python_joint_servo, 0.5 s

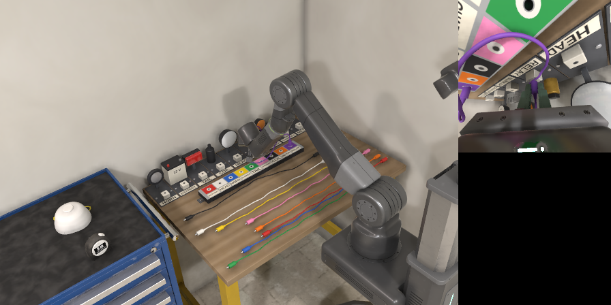R joints -4 62 81 -85 28 120, 764 -65 49, 53 -44 -72, 64 77 0, 13. Torso joints 465. Base. Camera -547 872 1205, 68 -42 -59, -58 -81 -9
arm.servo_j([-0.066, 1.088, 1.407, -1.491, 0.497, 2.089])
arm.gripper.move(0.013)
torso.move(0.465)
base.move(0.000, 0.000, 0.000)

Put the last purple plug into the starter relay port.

arm.servo_j([-0.064, 1.104, 1.403, -1.494, 0.490, 2.093])
arm.gripper.move(0.000)
torso.move(0.464)
